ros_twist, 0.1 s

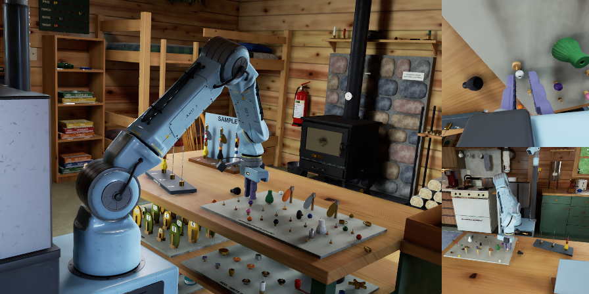R 578 68 26, -1 -1 -100, -27 -96 1, 21. Base. Camera -427 -871 432, 67 72 -19, 74 -67 6

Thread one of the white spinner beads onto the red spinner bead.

twist: {linear: {x: -0.001, y: 0.001, z: -0.003}, angular: {x: 0.00, y: 0.00, z: 0.00}}
gripper: {position: 0.021}
cmd_vel: {linear: {x: 0.000, y: 0.000}, angular: {z: 0.00}}
